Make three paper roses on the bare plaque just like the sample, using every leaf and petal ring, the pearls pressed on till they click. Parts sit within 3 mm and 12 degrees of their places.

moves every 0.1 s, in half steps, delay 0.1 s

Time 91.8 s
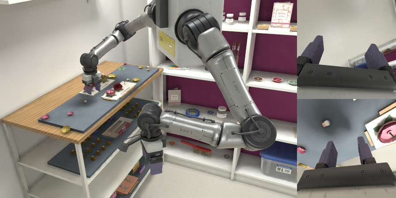C526 R414665609500600500576500565048e461596675 L495659446500600500474500597094e575623433

R412502434500514500500
R411502436499514502500
R411500436499512502500
R411500436501512503500
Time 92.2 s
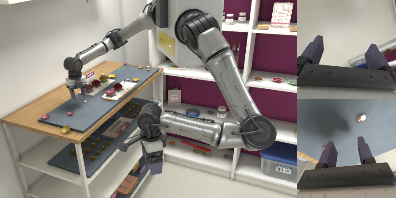C526 R393665594500600500582500557048e447605654 L495659446500600500474500597094e575623433

R412500434502514501500
R412502434500514500500
R414506435499514502500
R413512437499512502500
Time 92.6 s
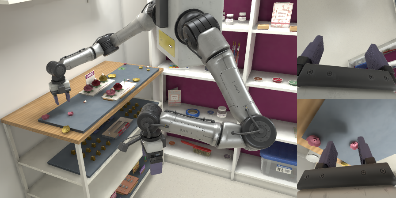C526 R375665580501600500587500549048e436607633 L495659446500600500474500597094e575623433

R419522439501512503500
R426532447501512503500
R451542464
R473542482500504500500
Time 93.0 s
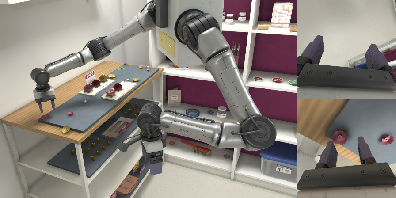C526 R361671569500600500591500542048e429605609 L495659446500600500474500597094e575623433

R490528497
R496510500
R497502501501500503500
hold
